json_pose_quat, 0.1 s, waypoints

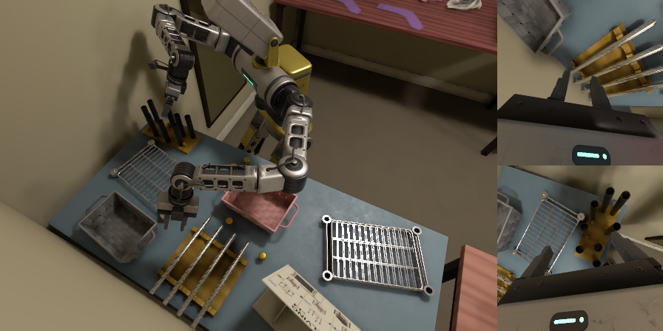R 419 -105 254, 46 -21 -87, -43 -90 -1, 110. L 576 344 177, 40 11 -91, -83 46 -32, 38. Base. Camera 525 756 986, -26 -50 -82, -87 49 -2
{"right": {"position": [0.419, -0.105, 0.254], "rotation": [0.054, 0.942, -0.211, 0.254], "gripper": 0.110}, "left": {"position": [0.576, 0.344, 0.177], "rotation": [0.205, -0.517, 0.829, -0.063], "gripper": 0.038}, "base": [0.000, 0.000, 0.000]}

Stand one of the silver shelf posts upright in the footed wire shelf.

{"right": {"position": [0.419, -0.106, 0.254]}, "left": {"position": [0.609, 0.378, 0.138], "rotation": [0.234, -0.298, 0.925, 0.034]}}
